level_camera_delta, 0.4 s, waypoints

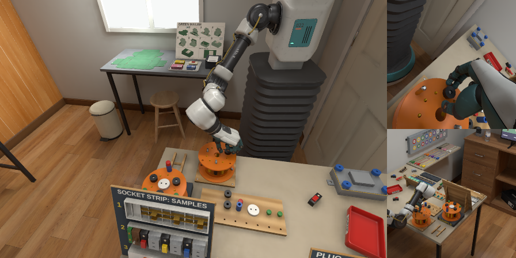R 111 573 535, 1 100 0, 100 -1 2, 31, tips 15 24 124, 24 70 125, 6 70 125, -10 40 66, -22 39 59. Base. Camera 685, -2 65 76, 100 4 0

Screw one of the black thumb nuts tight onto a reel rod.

R501501499500500500491t500506500i499495500m500498500l500500500 B500500500
